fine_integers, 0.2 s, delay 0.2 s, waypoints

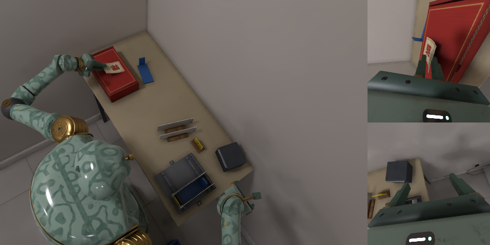R 549 -314 221, 65 -3 -76, -3 -100 1, 100. L 344 603 130, 82 -7 -56, -57 -2 -82, 14. Base. Camera 126 -219 1250, 34 27 -90, 83 -54 14
54894,-31363,22053,29298,-345,10768,10025,34393,60269,13038,-16421,16677,-9347,1400,0,0,0

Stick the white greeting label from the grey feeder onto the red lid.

54962,-31198,22048,29261,-355,10773,10025,41604,60316,12038,-16381,17468,-10118,1400,-27,-38,-6
